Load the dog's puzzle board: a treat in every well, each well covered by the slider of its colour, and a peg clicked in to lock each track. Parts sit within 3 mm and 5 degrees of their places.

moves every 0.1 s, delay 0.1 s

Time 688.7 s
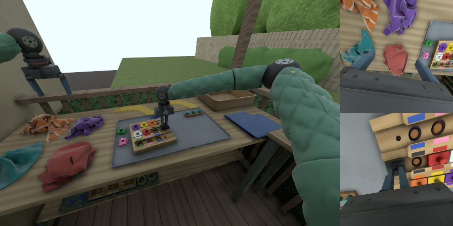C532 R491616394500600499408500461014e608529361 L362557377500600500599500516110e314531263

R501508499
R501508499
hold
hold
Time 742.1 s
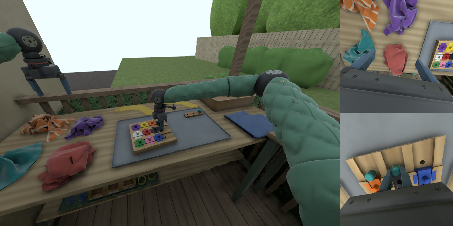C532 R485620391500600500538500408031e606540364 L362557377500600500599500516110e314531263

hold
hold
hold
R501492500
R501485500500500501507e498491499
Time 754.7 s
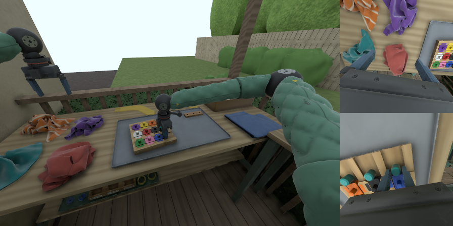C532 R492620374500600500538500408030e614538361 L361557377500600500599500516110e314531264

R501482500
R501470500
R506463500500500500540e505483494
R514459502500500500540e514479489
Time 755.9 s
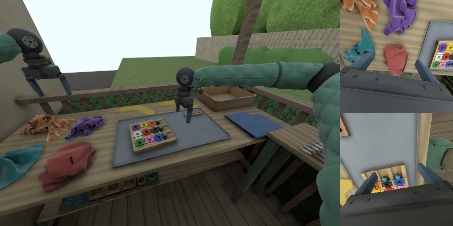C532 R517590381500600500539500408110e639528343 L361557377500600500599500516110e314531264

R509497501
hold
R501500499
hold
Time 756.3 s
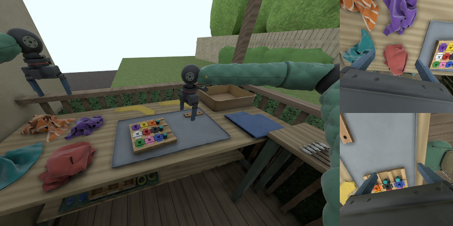C532 R523588382500600500539500408110e642528341 L361557377500600500599500516110e314531264

hold
hold
hold
hold
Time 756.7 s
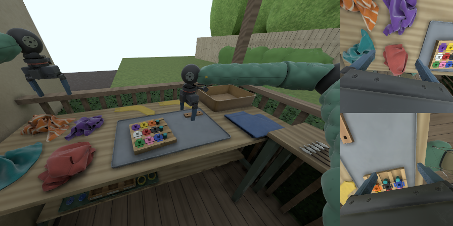C532 R523588382500600500539500408110e642528341 L361557377500600500599500516110e314531264

hold
hold
hold
hold
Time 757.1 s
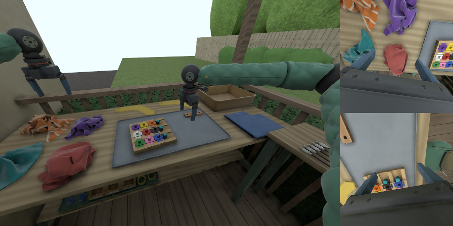C532 R523588382500600500539500408110e642528341 L361557377500600500599500516110e314531264

done
